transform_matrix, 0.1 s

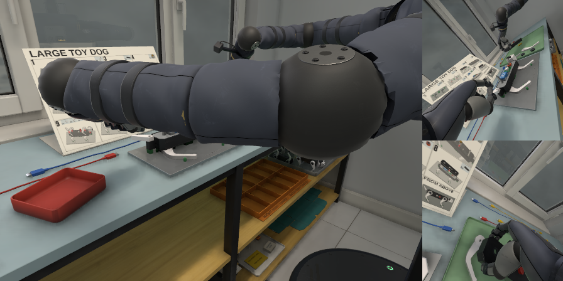R 569 -265 824, 0 0 -100, 74 -67 0, 52, tips 15 11 124, 24 78 125, 6 78 126, -10 44 56, -22 42 51. L 645 219 817, 9 -36 -93, -22 90 -37, 0, tips 33 -78 94, 29 -110 121, 6 -40 64, -10 -38 59, -22 -37 55. Base. Camera 337 670 1024, 27 -89 -37, -96 -29 2
right matrix: 0.672 0.740 0.004 0.569 0.740 -0.672 0.002 -0.265 0.004 0.002 -1.000 0.824; gripper: 0.052; thumb: 0.015 0.011 0.124; index: 0.024 0.078 0.125; middle: 0.006 0.078 0.126; ring: -0.010 0.044 0.056; little: -0.022 0.042 0.051
left matrix: -0.971 -0.223 0.090 0.645 -0.241 0.901 -0.362 0.219 0.000 -0.373 -0.928 0.817; gripper: 0.000; thumb: 0.033 -0.078 0.094; index: 0.029 -0.110 0.121; middle: 0.006 -0.040 0.064; ring: -0.010 -0.038 0.059; little: -0.022 -0.037 0.055
base: 0.000 0.000 0.000

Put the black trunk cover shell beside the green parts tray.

right matrix: 0.701 0.713 0.003 0.557 0.713 -0.701 0.001 -0.308 0.003 0.002 -1.000 0.801; gripper: 0.037; thumb: 0.018 0.054 0.112; index: 0.022 0.056 0.120; middle: 0.006 0.058 0.119; ring: -0.010 0.044 0.055; little: -0.021 0.041 0.051
left matrix: -0.971 -0.223 0.090 0.645 -0.241 0.901 -0.361 0.219 0.000 -0.372 -0.928 0.816; thumb: 0.033 -0.079 0.095; little: -0.022 -0.038 0.055
